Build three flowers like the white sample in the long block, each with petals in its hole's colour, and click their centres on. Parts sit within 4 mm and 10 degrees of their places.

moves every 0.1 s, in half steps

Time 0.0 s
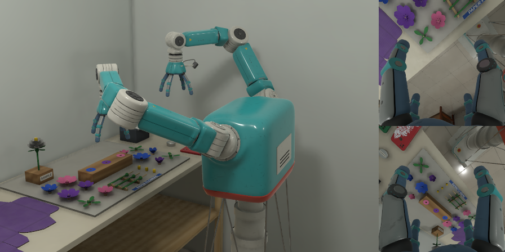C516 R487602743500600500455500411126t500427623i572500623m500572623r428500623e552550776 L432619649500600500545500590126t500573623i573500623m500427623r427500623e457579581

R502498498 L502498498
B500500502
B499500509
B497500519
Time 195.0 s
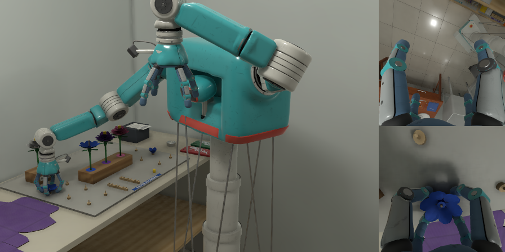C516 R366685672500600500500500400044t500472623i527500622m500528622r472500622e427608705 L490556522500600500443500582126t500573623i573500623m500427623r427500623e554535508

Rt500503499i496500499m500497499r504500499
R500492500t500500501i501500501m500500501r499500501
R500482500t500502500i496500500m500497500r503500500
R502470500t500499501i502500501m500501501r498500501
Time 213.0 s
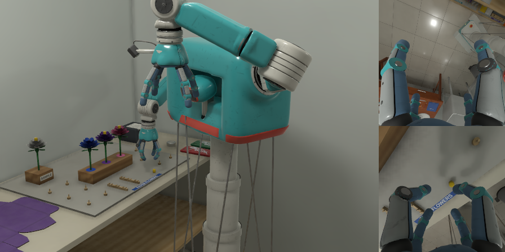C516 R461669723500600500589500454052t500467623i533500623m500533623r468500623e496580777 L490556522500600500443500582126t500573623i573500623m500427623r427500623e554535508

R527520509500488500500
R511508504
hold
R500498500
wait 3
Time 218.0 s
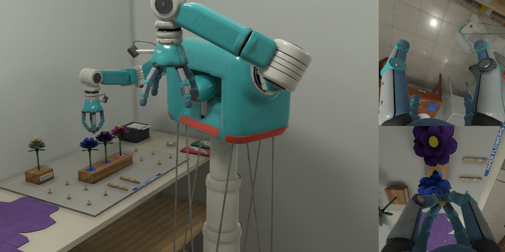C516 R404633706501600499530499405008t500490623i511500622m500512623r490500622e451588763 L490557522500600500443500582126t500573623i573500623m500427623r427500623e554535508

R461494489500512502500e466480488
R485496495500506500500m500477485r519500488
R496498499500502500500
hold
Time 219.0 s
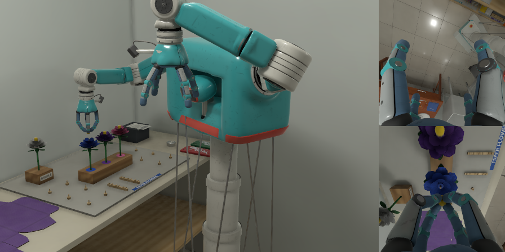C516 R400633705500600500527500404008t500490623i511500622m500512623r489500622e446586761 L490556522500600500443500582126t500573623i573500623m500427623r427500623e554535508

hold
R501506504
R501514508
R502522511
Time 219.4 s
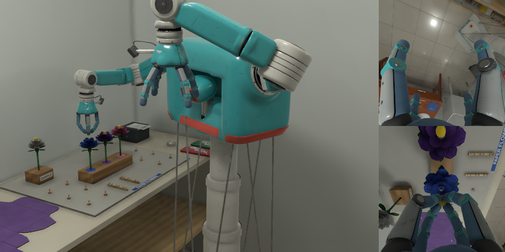C516 R400636706500600500527500404008t500490623i511500622m500512623r489500622e447586762 L490556522500600500443500582126t500573623i573500623m500427623r427500623e554535508

R503526509
R501522506
R500516502
R500512500
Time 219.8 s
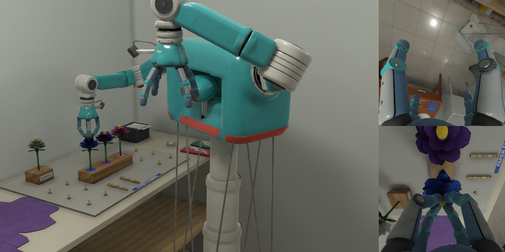C516 R400641707500600500527500404008t500490623i511500622m500512623r489500622e449588762 L490556522500600500443500582126t500573623i573500623m500427623r427500623e554535508

R502508500
hold
hold
hold
R500502502
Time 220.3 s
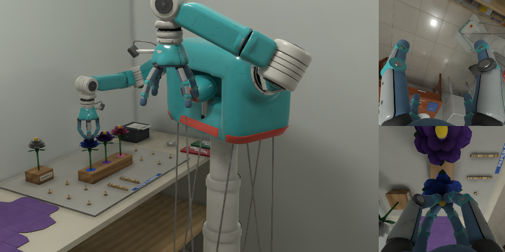C516 R401642707500600500527500404008t500490623i511500622m500512623r489500622e449589762 L490556522500600500443500582126t500573623i573500623m500427623r427500623e554535508

R502508502
R502512500
R504516501
R504522503
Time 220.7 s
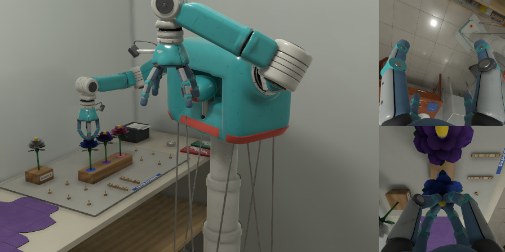C516 R400643707499600500527500404008t500490623i511500622m500511623r490500622e449589761 L490556522500600501443500582126t500573623i573500623m500427623r427500623e554535508

R506526503t500515490i481500488r518500489
Rt500515491i480500487m500479486r520500487
hold
R503522505
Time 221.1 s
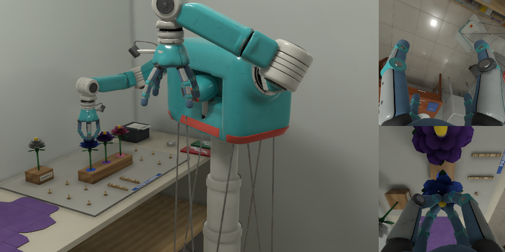C516 R401643707499600499527500404008t500490622i511500621m500511622r490500622e449589761 L491557522500600501443500582126t500573623i573500623m500427623r427500623e554535508

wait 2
R503514505
R501506504
R500498502
R500492502
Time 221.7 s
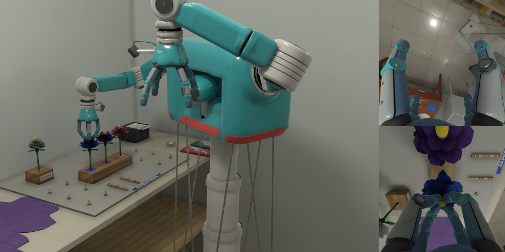C516 R400643707500600500527500404008t500490622i511500622m500511622r490500622e449589762 L490556522500600500443500582126t500573623i573500623m500427623r427500623e554535508

R502490500
hold
hold
hold
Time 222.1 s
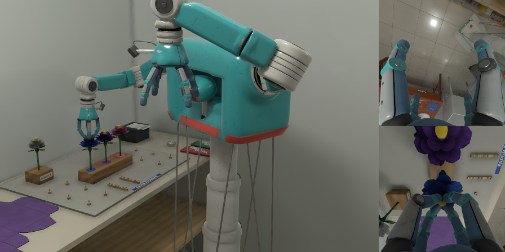C516 R401642707500600500527500404008t500490623i511500622m500512622r490500622e449588762 L490556522500600500443500582126t500573623i573500623m500427623r427500623e554535508

hold
Rt500494500i504500500m500504500r496500500
Rt500495499
Rt500494499i504500500m500504500r496500500
Ri504500500m500504500r496500500
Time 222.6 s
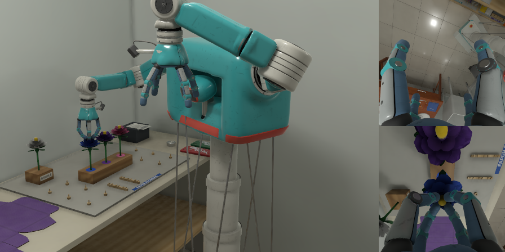C516 R401642707500600500527500404016t500485622i514500622m500515622r486500622e449588762 L490556522500600500443500582126t500573623i573500623m500427623r427500623e554535508

Rt500500501i502500500m500501500
Ri500500501m500500501r499500501
Rm500499501
Rr501500501
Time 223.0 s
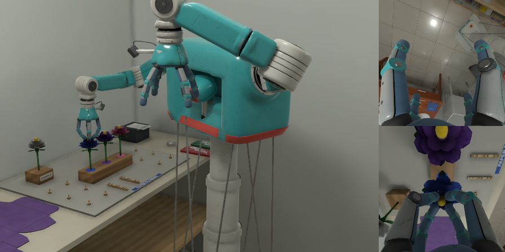C516 R401642707500600500527500404018t500485623i516500623m500516623r484500623e449588762 L490556522500600500443500582126t500573623i573500623m500427623r427500623e554535508

hold
Rm500499500
hold
hold
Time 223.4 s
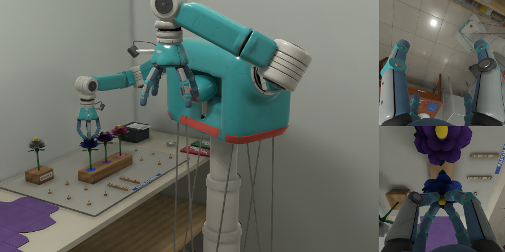C516 R401642707500600500527500404017t500485623i515500623m500515623r485500623e449588762 L490556522500600500443500582126t500573623i573500623m500427623r427500623e554535508

R500492500
R500484500
R497476493
R494474487
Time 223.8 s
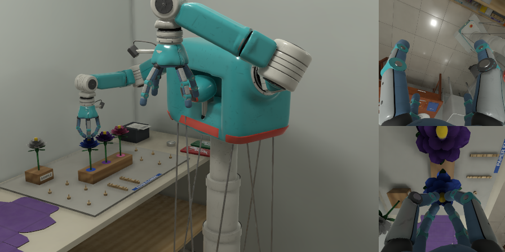C516 R400639707500600500527500404016t500485623i515500623m500515623r485500623e448587762 L490556522500600500443500582126t500573623i573500623m500427623r427500623e554535508

R492478486
R494484489
hold
R500496500
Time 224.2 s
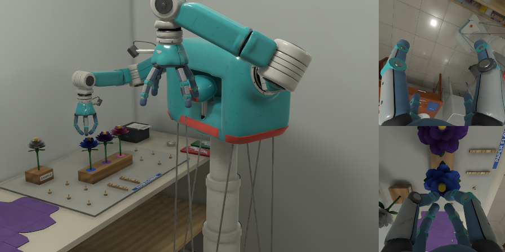C516 R399636704500600500527500404016t500485623i515500623m500515623r485500623e445587760 L490556522500600500443500582126t500573623i573500623m500427623r427500623e554535508

hold
hold
R502486500t500495500i505500500m500505500r495500500
R503474496t500486500i513500500m500513500r487500500
R511460482t500479500i521500500m500521500r479500500
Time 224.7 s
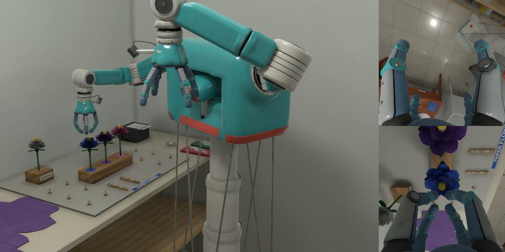C516 R399633704500600500527500404026t500480623i519500623m500519623r481500623e445586760 L490556522500600500443500582126t500573623i573500623m500427623r427500623e554535508

R522454463e477474494
R535464439e466476484
R544480422i505500500e458482473
R547488417498500500500e456496462
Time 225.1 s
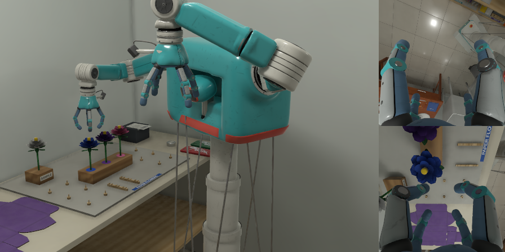C516 R406626692500600501527501404059t500464623i536500623m500536623r464500623e437581757 L490556522500600500443500582126t500573623i573500623m500427623r427500623e554535508

R549490417e455500456
R545490425e455502452
R537490435e459498454
R528492454e472502465
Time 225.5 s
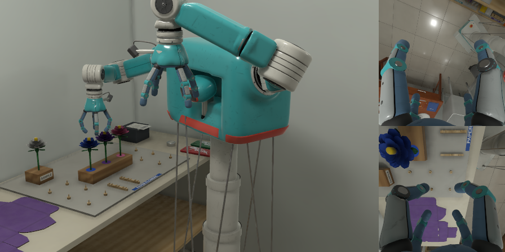C516 R415624675499600500527500404060t500464623i537500623m500536623r463500623e428581746 L490557522500600500443500582126t500573623i573500623m500427623r427500623e554535508

R517494472
R508496487
hold
R502498500
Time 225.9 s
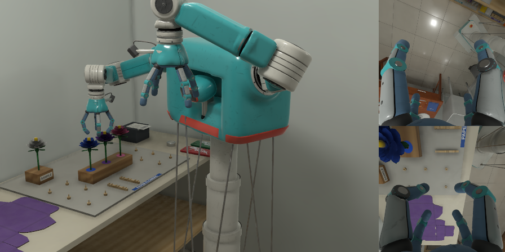C516 R417624672500600500527500404060t500464623i537500623m500536623r463500623e426582743 L490556522500600500443500582126t500573623i573500623m500427623r427500623e554535508

hold
hold
hold
hold
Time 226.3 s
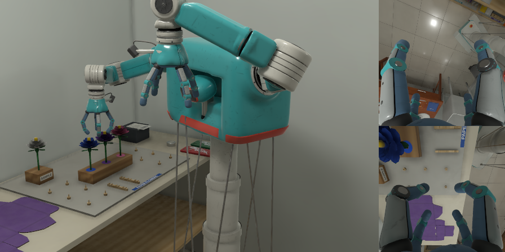C516 R417624671500600500527500404060t500464623i537500623m500536623r463500623e426582743 L490556522500600500443500582126t500573623i573500623m500427623r427500623e554535508

hold
hold
hold
hold
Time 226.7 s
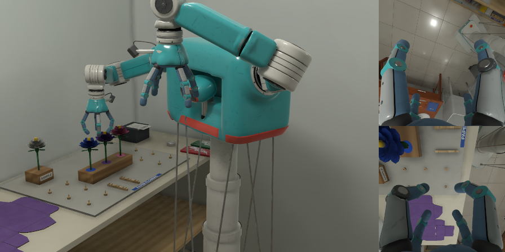C516 R417624671500600500527500404060t500464623i537500623m500536623r463500623e426582743 L490556522500600500443500582126t500573623i573500623m500427623r427500623e554535508

done
